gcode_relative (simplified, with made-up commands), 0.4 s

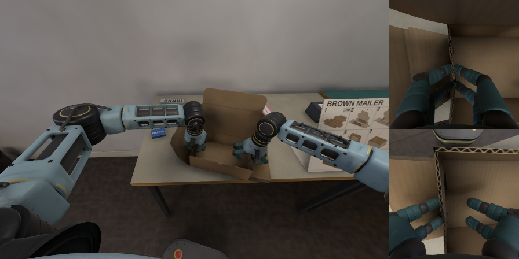R 501 -111 25, 0 12 -99, 0 99 12, 38, tips 19 -27 112, 19 27 112, -19 27 112, -19 -27 112. L 501 109 45, 17 -1 -99, -2 -100 0, 0, tips 18 5 130, 19 -8 130, -19 -7 130, -19 7 130. Base. Camera 131 20 552, 67 18 -72, 25 -97 0

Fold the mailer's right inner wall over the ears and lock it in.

T1 G91 G1 X-0.4 Y-7.9 Z-7.6 A-4.7 B0.0 C-0.4 S19.5
T1 M100 (thumb) 0.0 6.4 -2.7
T1 M100 (index) 0.0 -12.0 -3.2
T1 M100 (middle) 0.0 -11.6 -3.1
T1 M100 (ring) 0.0 12.1 -3.1
